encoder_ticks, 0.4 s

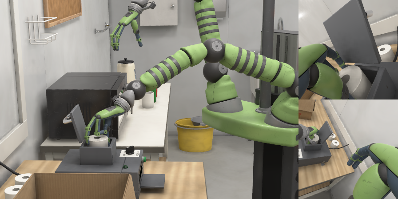R joints 6 -10 7 105 -21 49 3, 514 -348 489, 0 0 -100, 100 0 0, 118, tips 15 -28 141, 23 110 144, 6 110 144. L joints -48 77 -47 60 -16 14 54, 858 -113 177, 32 0 -95, -95 0 -32, 56, tips 15 7 145, 15 -92 144, 7 -35 68. Torso joints 519. Camera 1889 1363 780, -64 -73 -24, -75 66 -2
2118,1935,2129,3241,1811,2601,2085,118,15,-28,141,23,110,144,6,110,144,1497,2925,1511,2734,1866,2207,2661,56,15,7,145,15,-92,144,7,-35,68,519

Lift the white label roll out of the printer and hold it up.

2118,1935,2129,3242,1811,2601,2085,118,15,-28,141,23,110,144,6,110,144,1499,2863,1543,2714,1859,2267,2611,42,16,-13,148,16,-66,141,7,-37,66,519
